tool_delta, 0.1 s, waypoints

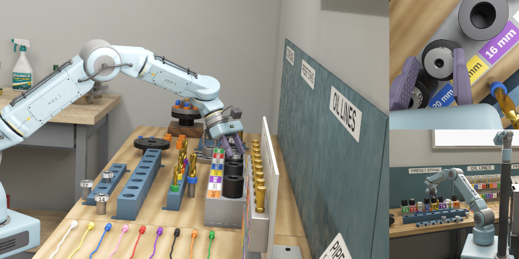R 126 422 1786, 43 82 -38, -66 0 -75, 44. Base. Camera 563, 1 20 98, 100 -6 0

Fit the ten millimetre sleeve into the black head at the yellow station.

R503502494500500500500 B500500500
